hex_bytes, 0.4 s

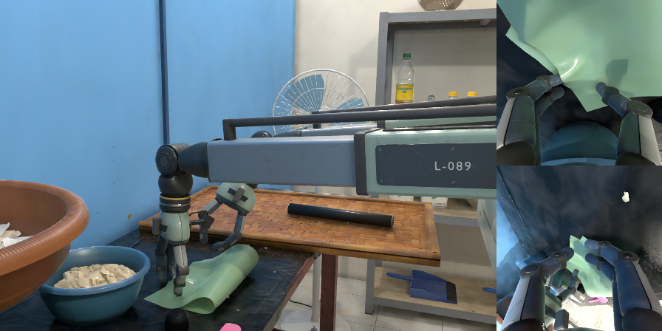R -82 359 1008, -49 82 -29, 87 50 -4, 15, tips 0 -17 145, 12 16 146, -12 16 146. L -150 398 881, -5 100 -2, 45 1 -89, 47, tips 0 34 145, 12 -30 146, -12 -31 147. Camera 415, 0 18 98, 100 0 0

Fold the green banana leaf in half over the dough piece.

7277878EE7D77B4783E058008008008008008008008008008007FF80080080080071C80084D7F980079D7FF8007D6800
